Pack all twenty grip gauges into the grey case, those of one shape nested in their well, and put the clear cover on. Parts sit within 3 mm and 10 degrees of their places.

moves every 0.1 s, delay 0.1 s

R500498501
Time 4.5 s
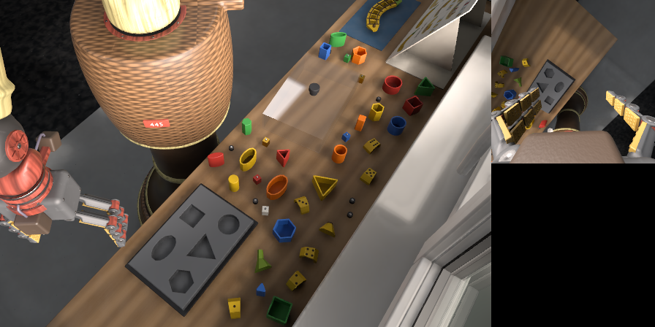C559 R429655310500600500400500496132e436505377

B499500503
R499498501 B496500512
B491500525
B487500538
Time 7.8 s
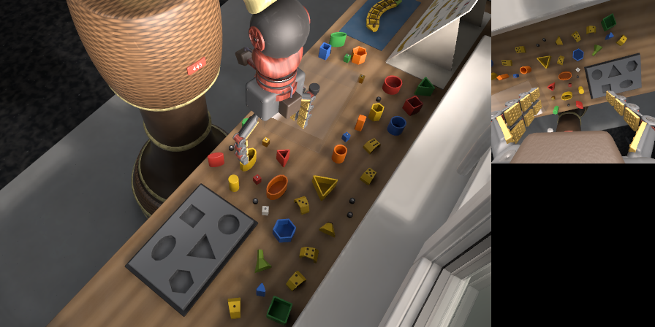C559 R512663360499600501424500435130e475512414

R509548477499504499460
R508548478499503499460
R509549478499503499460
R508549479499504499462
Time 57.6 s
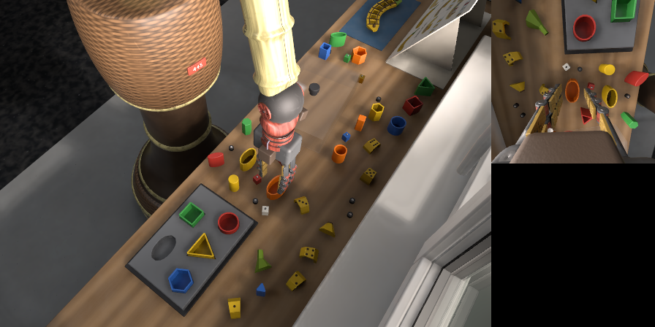C559 R515707368499600499421500562049e489541401

R504513505
R499511502
R499507500
R499503500
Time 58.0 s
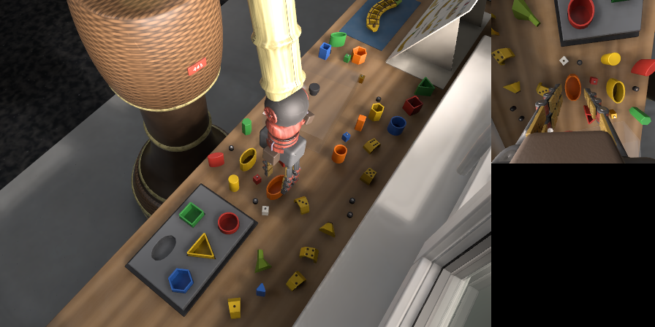C559 R518713370500600500425500566049e492546401

hold
hold
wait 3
R498499499
hold
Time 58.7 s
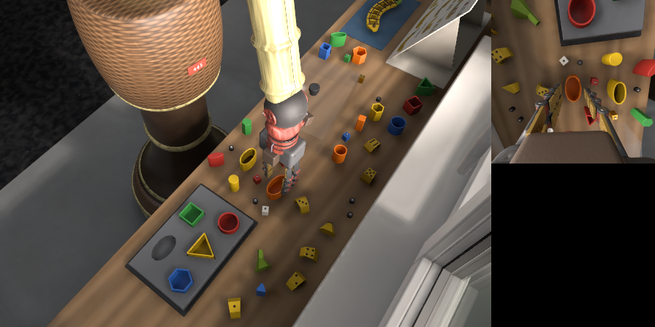C559 R518713370500600500425500566049e492547401

hold
hold
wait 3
R499503501
R498508501
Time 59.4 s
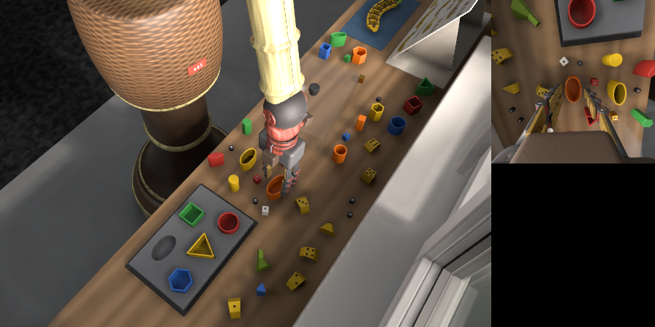C559 R517714370500600500425500566049e492547401

R498512501
R499512500
R499509500
R499504500499500500500
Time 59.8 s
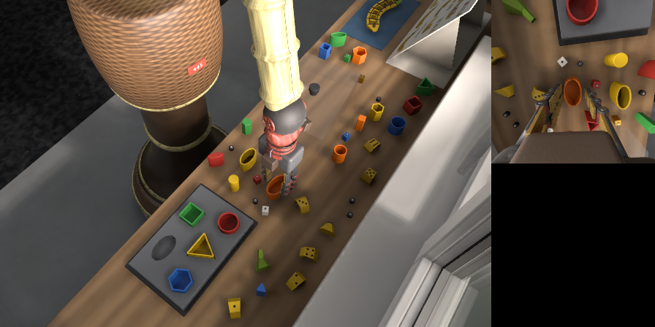C559 R517719370500600501425500566049e493551399

hold
hold
hold
R499499501500500500460
R499499500500500500460
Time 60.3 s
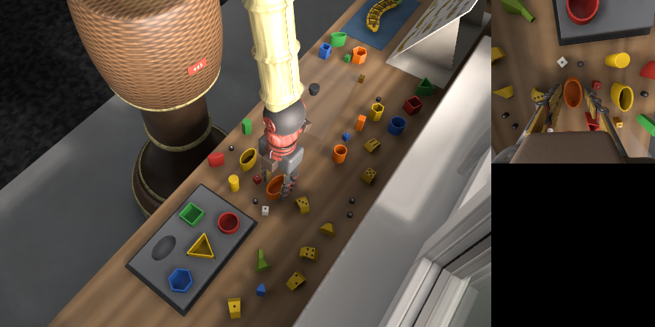C559 R517720370500600500425500566049e494552399

R499499500500500500460
hold
R499498501500500500460
R499498501500500500460
R499498501500500500490
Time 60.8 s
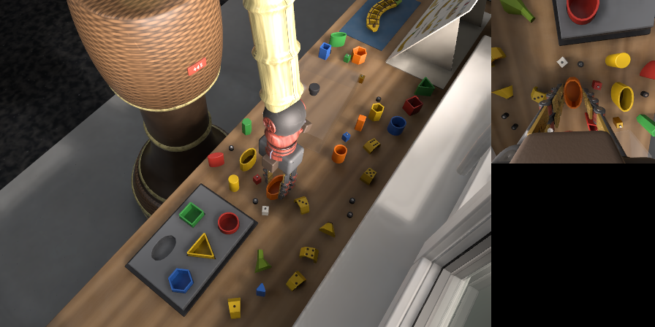C559 R517720370500600500425500566040e494553399

R499499500500500500490
R499497500500500500490
R499489500
R499480500
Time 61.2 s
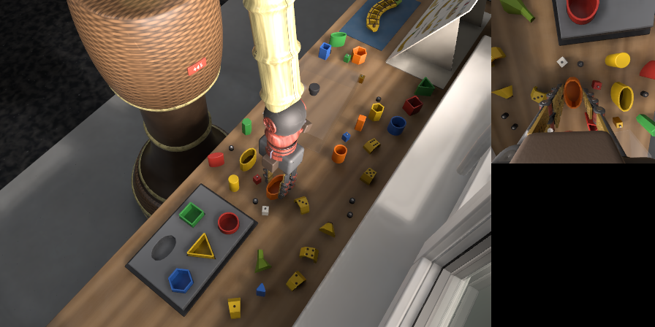C559 R517720370500600500425500566040e494552399

R498472499
R493469497
R482472490
R470478483501499500500
